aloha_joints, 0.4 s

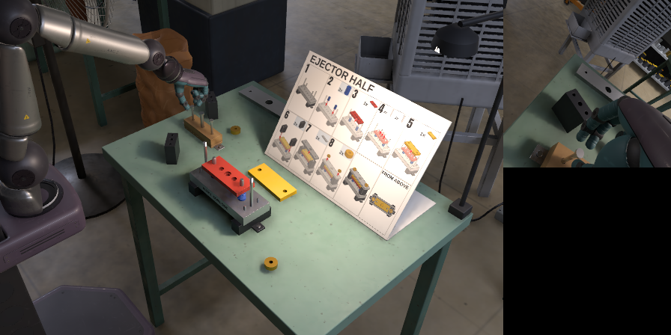R joints 19 11 19 111 -8 18 5, 546 9 87, 5 1 -100, 100 1 5, 20, tips 15 29 125, 24 65 125, 7 63 126, -10 40 66, -21 39 60. Torso joints 555. Base. Camera -164 -1069 918, 50 58 -64, 76 -65 0
[0.327, 0.197, 0.337, 1.943, -0.133, 0.321, 0.086, 0.20, 0.015, 0.029, 0.125, 0.024, 0.065, 0.125, 0.007, 0.063, 0.126, -0.010, 0.040, 0.066, -0.021, 0.039, 0.060, 0.555, 0.000, 0.000, 0.000]

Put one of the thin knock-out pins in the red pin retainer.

[0.320, 0.210, 0.329, 1.952, -0.143, 0.298, 0.094, 0.04, 0.015, 0.037, 0.125, 0.024, 0.056, 0.125, 0.007, 0.053, 0.126, -0.010, 0.040, 0.067, -0.021, 0.039, 0.060, 0.555, 0.000, 0.000, 0.000]
